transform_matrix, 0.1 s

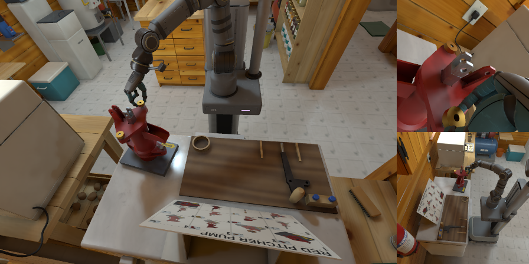R 356 -302 263, 3 2 -100, 74 -67 1, 11, tips 13 23 104, 13 56 105, 5 37 53. Base. Camera 853 20 722, -62 -14 -78, -12 99 -9
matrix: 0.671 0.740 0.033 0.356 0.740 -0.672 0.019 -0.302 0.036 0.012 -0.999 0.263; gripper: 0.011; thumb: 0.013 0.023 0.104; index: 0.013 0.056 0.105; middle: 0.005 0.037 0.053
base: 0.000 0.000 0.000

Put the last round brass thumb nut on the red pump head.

matrix: 0.671 0.741 0.036 0.356 0.740 -0.672 0.019 -0.302 0.038 0.014 -0.999 0.256; gripper: 0.000; thumb: 0.014 0.038 0.100; index: 0.015 0.041 0.101
